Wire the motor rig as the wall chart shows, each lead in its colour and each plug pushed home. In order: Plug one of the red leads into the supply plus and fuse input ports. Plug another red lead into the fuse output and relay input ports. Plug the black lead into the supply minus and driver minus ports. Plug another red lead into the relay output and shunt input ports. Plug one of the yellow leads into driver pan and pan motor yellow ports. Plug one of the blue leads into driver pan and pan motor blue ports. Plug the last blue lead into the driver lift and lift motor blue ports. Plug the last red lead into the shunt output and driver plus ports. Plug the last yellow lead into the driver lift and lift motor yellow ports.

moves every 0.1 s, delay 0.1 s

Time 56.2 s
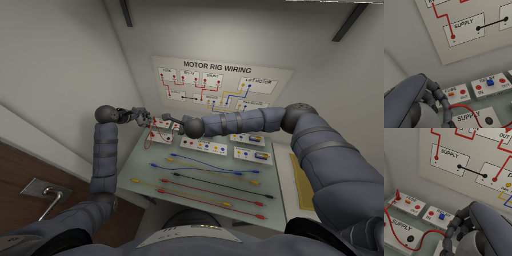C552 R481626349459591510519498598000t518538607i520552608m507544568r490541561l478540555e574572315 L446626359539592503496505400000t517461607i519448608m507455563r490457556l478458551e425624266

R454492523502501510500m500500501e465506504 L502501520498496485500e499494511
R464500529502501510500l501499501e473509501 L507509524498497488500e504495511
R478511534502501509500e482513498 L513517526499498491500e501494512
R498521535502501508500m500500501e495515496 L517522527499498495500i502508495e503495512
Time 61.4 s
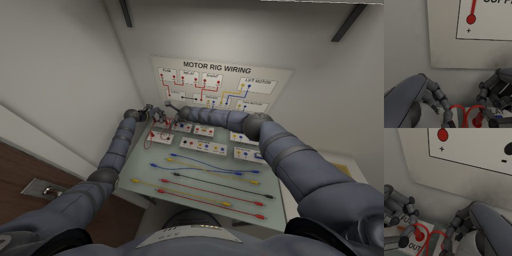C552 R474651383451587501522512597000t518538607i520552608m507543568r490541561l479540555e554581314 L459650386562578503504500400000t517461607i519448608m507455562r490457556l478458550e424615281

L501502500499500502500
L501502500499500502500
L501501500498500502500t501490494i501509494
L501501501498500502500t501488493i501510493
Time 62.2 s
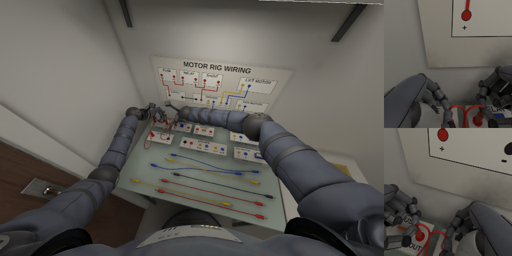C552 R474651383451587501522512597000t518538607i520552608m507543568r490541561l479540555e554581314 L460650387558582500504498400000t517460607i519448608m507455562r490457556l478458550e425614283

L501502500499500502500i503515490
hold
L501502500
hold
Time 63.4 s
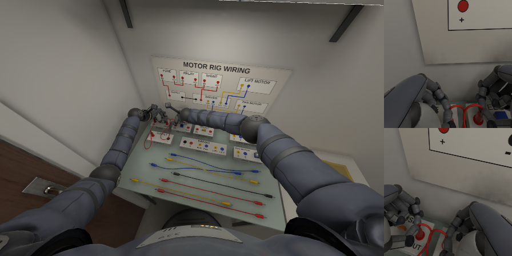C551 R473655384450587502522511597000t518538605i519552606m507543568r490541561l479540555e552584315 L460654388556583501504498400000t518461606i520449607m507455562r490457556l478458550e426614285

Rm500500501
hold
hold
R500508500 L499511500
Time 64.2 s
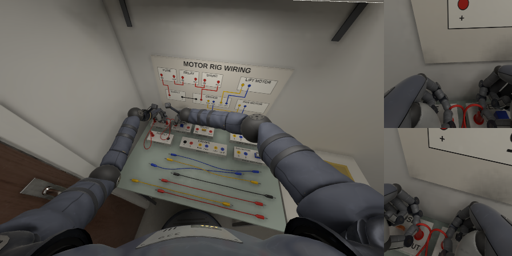C552 R474653383451587501523511597000t518538606i519552608m507543569r490541562l478539556e553582314 L460653387556583499504497400000t517461607i519449608m507455562r490457556l478458550e426614283

Rt500496500i499506499r500500502l500500502 L500499500t501500497i500497498m500501506r500502506l501501503
Rt500492500i499510500m499500502r500499503l501499503 Lt501508501i499489500m500501511r500502505l501503507
Rt500491501i499510500m499500502r499500502l500500502 Lt500510500i498488500r500502507l500502504
Rt500495500m500500502r499500502l500500502 Lt500510501i499490501r500501505l500501503
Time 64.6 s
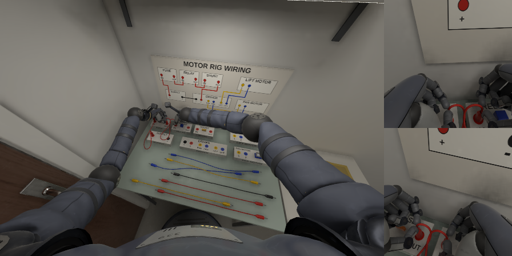C552 R473653383451587501523511597005t518532607i518561608m506543572r490540565l479539559e554581314 L460653387556583499504497400003t518467607i518439607m507456573r490459562l478461556e426614283

Rm500500502 Lt499504500i499496501l500500503
Rr500500501
L500500500t500499500i500501500l501500504
Ri499503500 Ll501500504
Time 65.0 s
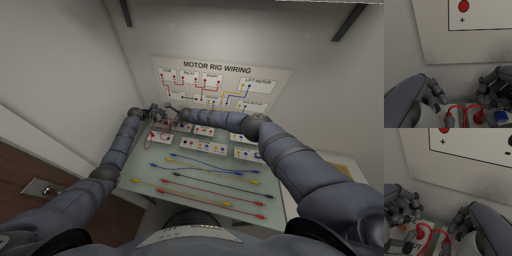C552 R473653383451587501523511597007t518530606i518562608m506543574r490540566l478539560e554581314 L460652387556583499504497400009t517471607i517435608m507456574r490460566l478461559e426614283

L499500500l501500502
R502499502 Ll500500499
R503498502 L499499500
R506495502500500497500i499503501 L498497501500500502500
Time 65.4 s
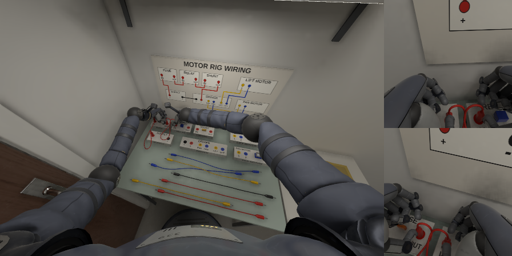C552 R474653382451587501523511597008t518530606i518563607m506543574r490540566l478539560e554581314 L460652387556583499504497400009t517470607i518436608m507456574r490460566l479461560e426614283

R509491502500500493500 L496495500500500504500
R512486502500500491500 L494492500500500506500
R515484501500500490500 L493490500500500507500
R522481499499500489500 L493488500500500508500
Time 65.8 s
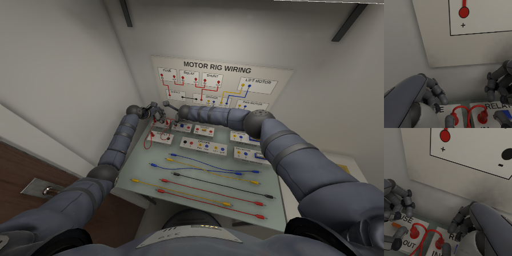C552 R478648382461592501524509597008t518530606i518563608m506543574r490540566l478539560e556577316 L457649387549587500504497400009t517470607i518436608m507456574r490460566l479461560e424613284

R529479495499500490500 L495487499500500508500
R537476491499499491500e533477504 L501484497501501509500
R543475486499498491500e539474502 L506481494501502509500
R546477481499498492500i500502500e542475499 L513477489501503510500
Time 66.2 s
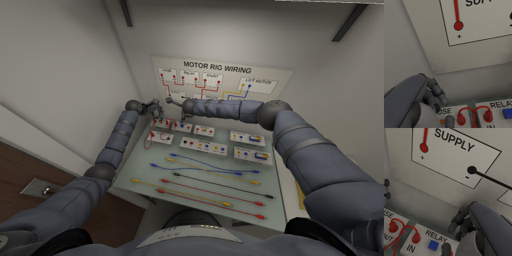C552 R492639378474597500524506597009t518530606i517566608m506543574r490540566l478539560e568568317 L456643385538592500503499400009t517470607i518436608m507456574r490460566l479461560e422612283

R546482477499498492500i500499500e542480495 L519475483502503511500
R546490474498498492500e540485492 L522480476502504511500
R546496472498498492500i500498499e539488489 L523487471502505511500
R546500470498498492500e537490487 L523495468502505512500
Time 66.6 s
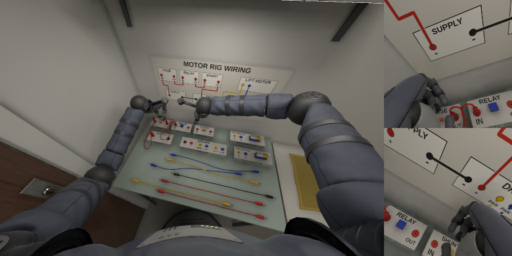C552 R512634367485599499522505597009t518530606i517565608m506543574r490540566l478539560e586561314 L464634376522598501498502400009t517470607i518436608m507456574r490460566l479461560e422614281

R546501470499498492500e536490485 L523499466502504512500
R546502470499498492500i500499500 L523502465502504511500
R545501470499498492500 L523502465502505511500
R545501470498498492500 L522502466502505511500
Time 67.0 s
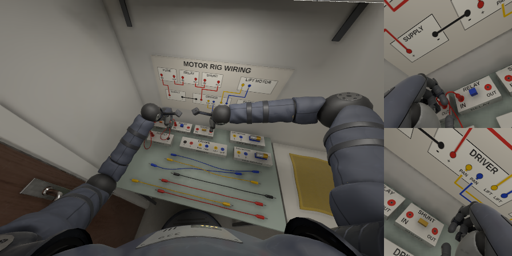C552 R532634354496600498519503598008t518530606i518564608m506543574r490540566l478539560e601557306 L473634361505600504491505401009t517470607i518436608m507456574r490460566l479461560e423618276

R545502471498499492500 L522502465502505511500
R544502471499499492500e531492476 L521502465502505511500
R544501471499498492500e529492474 L520504465502504512500
R544501471499498492500e529494471 L518506465502504512500
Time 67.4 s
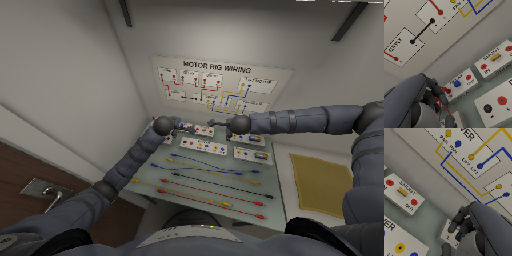C552 R552635342508600496518502598008t518530606i518564608m506543574r490540566l478539560e615555296 L482636346488599508483506402009t517470607i518436608m507456574r490460566l479461560e425621272

R544502470499498492500e530496467 L516508465502505513500
R544502470499498492500e527498465 L511509466502505513500
R543502470499499492500e527498462 L508511467502504513500
R539505466498499491500 L504514468502503513500
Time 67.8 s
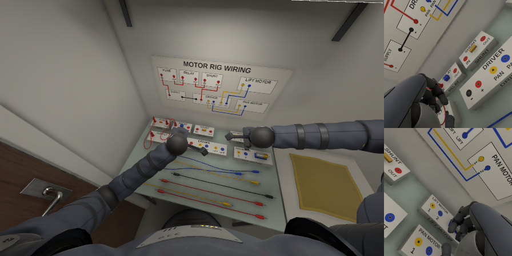C552 R571635329520598496515501599008t518530606i518564608m506543574r490540566l478539560e627554280 L486639331471595513475506403009t517470607i518436608m507456574r490460566l479461560e427624268

R534509462498498489500e518510465 L502515469503504513500
R525514457499497486500 L500516470502504513500
R517517454499497484500e505518488 L499516470502504513500
R509520452499497484500e497525499 L499517471502503513500
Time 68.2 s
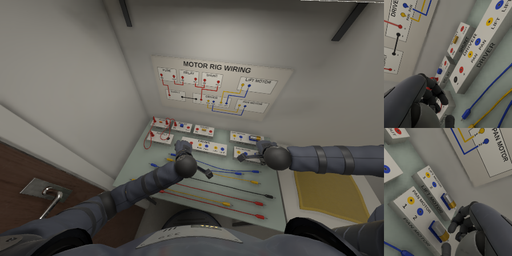C552 R583640311538592495511500599008t518530606i518564608m506543574r490540566l478539560e632559270 L486645319454587519469504405009t517470607i518436608m507456574r490460566l479461560e427626263

R505522451498497483500e492532506 L498517471502503513500
R503523451498497483500e488539509 L499516472502504512500e502506484
R502523453499498484500e485543506 L499516475502503511500e504508478
R502520463499498487500e487539501 L499515483502502508500e505508479
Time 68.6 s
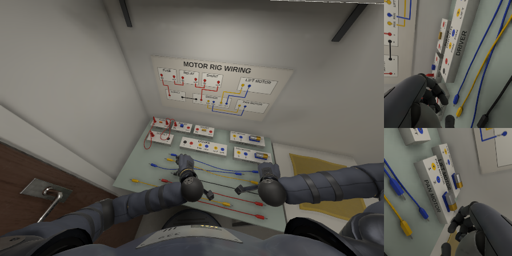C552 R586651288561579496507500600008t518530606i518564608m506543574r490540566l478539560e628575271 L485653306439575525463501407009t517470607i518436608m507456574r490460566l479461560e428629256

R501517474499498490500e490532495 L500514491501502506500e504506483
R501517482499499492500e494530483 L500514495500501504500e504504486
R501518489499499494500e495525484 L500513498500501503500e503502491
R501517495499499496500 L500511499501501502500
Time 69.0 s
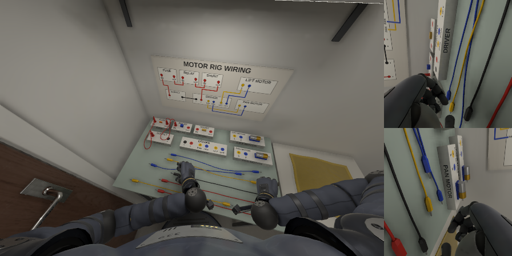C552 R587658281570572497505500600008t518530606i518564608m506543574r490540566l478539560e625587267 L485659304435571527462500408009t517470607i518436608m507456574r490460566l479461560e429631250

R500511499500500498500 L500506500
R499504500500500499500 L499503500500500501500
hold
hold
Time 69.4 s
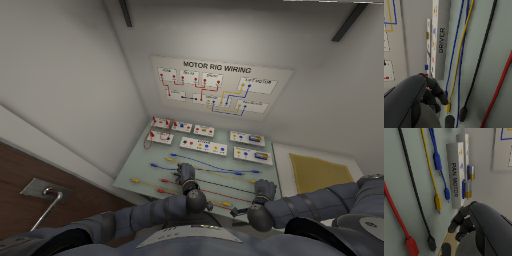C552 R587660281571571497505500600008t518530606i518564608m506543574r490540566l478539560e624590267 L485660304435570527461500408009t517470607i518436608m507456574r490460566l479461560e429631249

R501507500 L501506500
R502514500 L501513501500501500500
R501516500 L500517501500502500500
R500516501t500504500i501496500 L500517501500502499500t500496500i500504500
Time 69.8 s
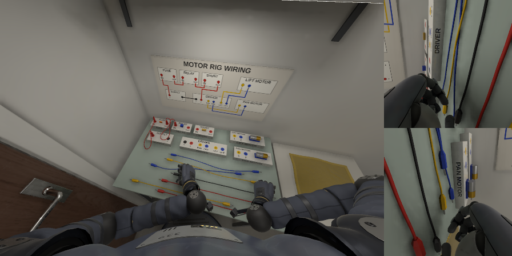C552 R587665281571571497505500600008t518530606i518564608m506543574r490540566l478539560e623591267 L485665304435570528460500408008t517470607i518436608m507456574r490460566l479461560e429631249

R500514500i501495500 L500515500t500495500i500505500
R500511500t500504500 L500512499i501505500
R500506500i500495500 Li501505500
Ri500495500 Li501505500
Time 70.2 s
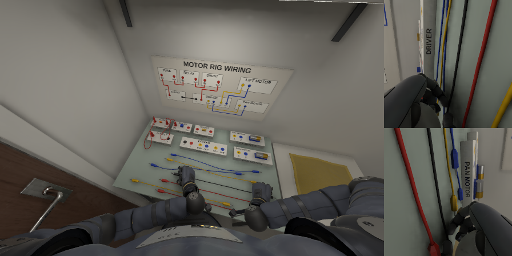C552 R588669282571571497505500600002t517534606i518559608m506543574r490540566l478539560e621593267 L485669305436571529459501409001t517465607i518441608m507456574r490460566l479461560e428631248

R500502500t500502500 L500503500t501499500
Rt500502500i500495500 Lt500498500i500505500
Rt500503500i500495500 Lt500497500i500505500
Rt500503500 Lt500497500
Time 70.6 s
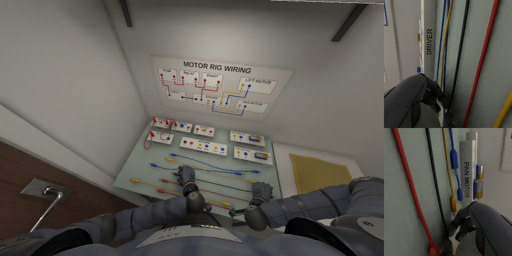C552 R588668282571571497505499600000t517537606i519555608m506543574r490540566l478539560e622593267 L486669305436571529459501409000t517463607i519446608m507456574r490460566l479461560e429631248

Rt500503500i500495500 Lt501497500i501504500
Rt501504500i501495500 L499503498t501496500i501504500
R500497498499501500500t501499500 L500498497499499501500t501496500i501504500
R499491497499502500500t500498500i501495499 L500492496499498501500t500495499i500505499
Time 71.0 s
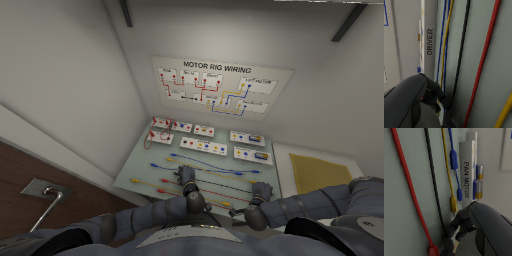C552 R587668281570571496506500600000t518538607i519553609m506543574r490540566l478539560e622593267 L486668304436571528460500408000t517461607i519447608m507456574r490460566l479461560e429631248

R498485498500503500500i501494498 L501485498500497501500t500498498i500501499
R496482499500504500500t500504498i500498498e505503482 L501481498500496500500t501495497i501504497m500500499r500500499l500500498
R496483499500503500500t500507497i500497497m500500498r500500498l501500498e507508467 L502482498500496500500m500500497r500500497
R499486498500503499500t501510496i501495496m500500497r500500497e506509464 L502486498l501500497
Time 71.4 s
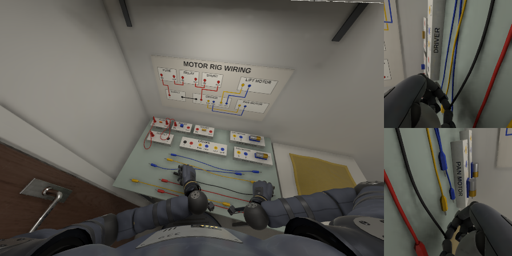C552 R586660280570571492511500599000t518538607i519552608m506543573r490540565l479539559e624594259 L486661303434571525465500406000t518461607i520447608m507456572r490460564l478461558e432631248

R501492499t500506498i501496498m500500497l501500497e503506476 L501492499500499500500i500504498m500500497r500500497
R501497500m500500497r500500497 L500497500500499500500m500500497r500500497l501500498
Rt500504498i500497498m500500497r500500497l500500497 Lm500500497r500499498l500500498
Rm500500497 Lm500500497r500499498
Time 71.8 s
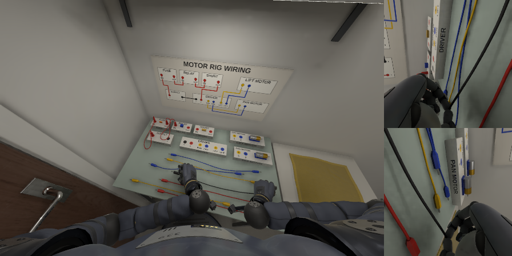C552 R586659280570571491512500599000t518538607i519552608m506543569r490540562l479539556e625596253 L486659303434571524466500406000t517461607i519447608m507456569r490460561l479461556e432631248

Rr500501498l500501498 Ll500499499
Rm500501498 Lr500499499l500499499
Rm500501499
Ri501496498
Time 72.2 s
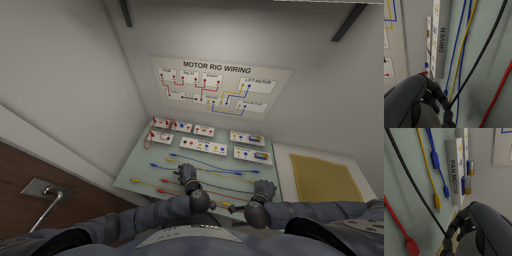C552 R586659280570571492512500599000t517538607i519552608m506544567r490541560l479540554e624596254 L486659303434571524466500406000t517461607i519447608m507456567r490459560l479460554e432631248

R496497506500499502500t501505497i501495497 L497497503500499498500t501493496i501507496m500500499r500499499l500500499
R490492513499498504500 L494491506501498495500t502491495i502508495m500500498r499499498l500499498
R483487522498497507500 L491485510501496492500m500500497e493500496
R477483530497496509500m500500501 L487480514501494489500t501491495r500499498l500499498e493500492
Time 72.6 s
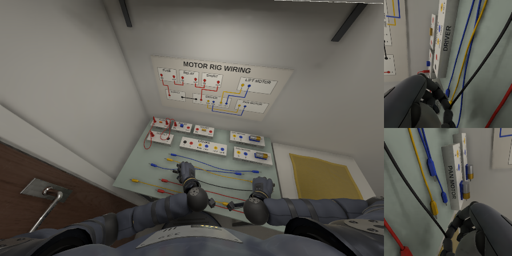C552 R582656286566575492509502600000t518538607i519552608m506544567r490541560l479540554e624595256 L484656305438575522469503405000t519461607i522448608m507456565r490458558l478459553e430631248

R473479536496495511500 L484476517502493486500m500499498r500499498e491499495
R471477539496494512500 L483474518502493485500i498507496
R471477540496494512500 L482474518502493485500
R470477540496494513500 L482476518502492485500l500500499
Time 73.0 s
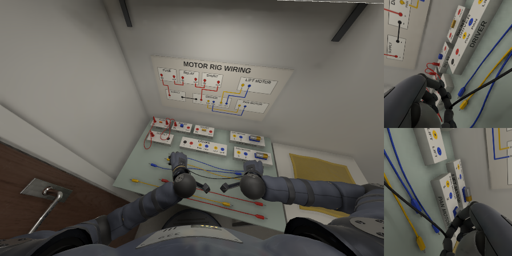C552 R568646304552585492499510600000t518538607i519552608m506544568r490541560l479540554e622594265 L477644314456588518482511402000t517460607i520448608m507455563r490457556l478458551e426631247

R469478539497494513500 L481480517502492484500m500500499
R467479537497493513500e490496525 L481483517502492484500
R463481532496493514500 L481485516502492485500
R458483528495493515500 L480486516502492485500
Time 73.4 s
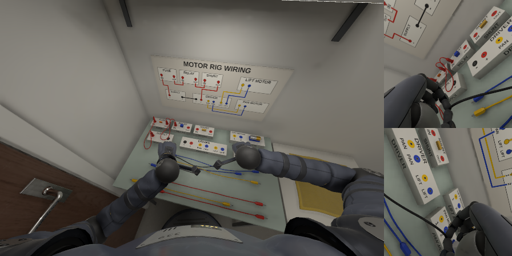C552 R552638319534593491487515598000t518538607i519552608m506544568r490541560l479540554e617593275 L469637321475595516498516401000t517460607i520448608m507455562r490457556l478458551e422630246

R453487521495493516500l500500501 L480489516502493484500
R450491515496492516500 L479491515502493484500
R449493512496492516500r500500501 L479492514502492485500
R449493510495493516500 L480492514502492485500e489496495
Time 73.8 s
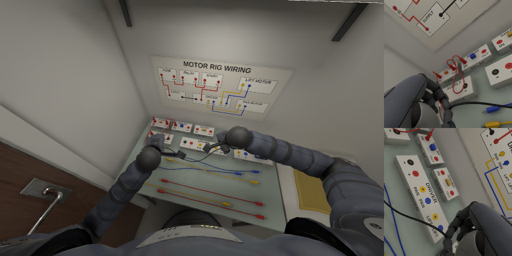C552 R532634325516598487473517595000t518538607i519552608m506544568r490541560l478540555e608597284 L462634327494598517511518402000t517460607i520448608m507455562r490457556l478458551e418629244

R449493510495493516500m500500501 L479494514502492485500
R449494511496492516500e475507515 L479495515502492484500
R448494511496492516500 L479495514502492484500
R448494510495493516500m500500501r500500501l501500501 L479494514502493485500
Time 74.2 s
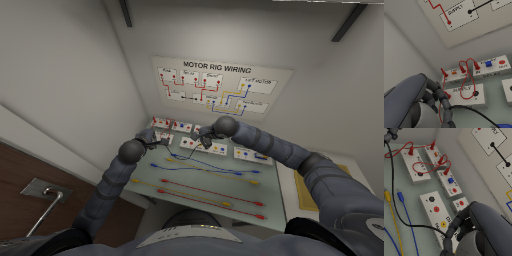C552 R506631330492598479457515589000t518538607i519552608m506544568r490541561l478540555e596601291 L453631334517596521528515405000t517460607i520448608m507455562r490457556l478458551e414628241

R449494510495493516500 L480495514502493485500
R449495511495493516500m500500501 L480495514502492484500
R449495511496493517500m500500501 L482496515502492484500
R449496511496493517500 L485498516502492484500
